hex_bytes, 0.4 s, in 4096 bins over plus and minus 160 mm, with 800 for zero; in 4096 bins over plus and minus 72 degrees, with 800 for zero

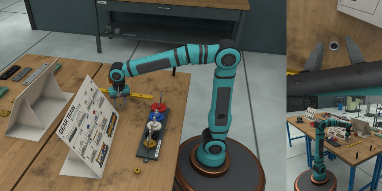R -133 935 1157, 0 100 0, -96 0 -29, 44. Base. Camera 1818, 0 60 80, 100 0 0

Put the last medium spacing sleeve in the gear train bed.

8027FC80A800800800E52800800800
